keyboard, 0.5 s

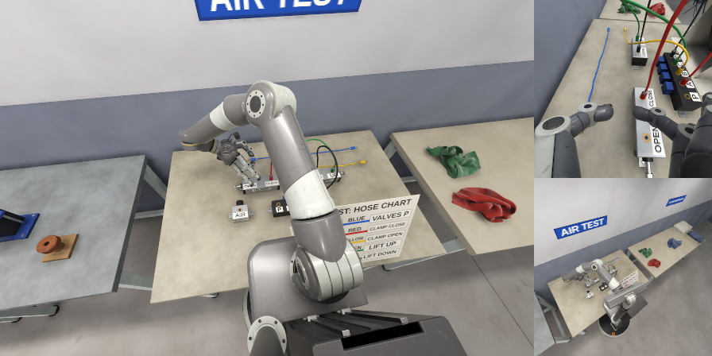R -63 704 558, 79 60 12, 15 0 -99, 28, tips 0 -27 158, 30 125 157, 0 25 160, -30 119 162. Base. Camera 849, 0 84 54, 100 0 0

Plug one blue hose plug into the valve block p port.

> d4 f14 w77 k3 j19 x1 ring 0 1 -2
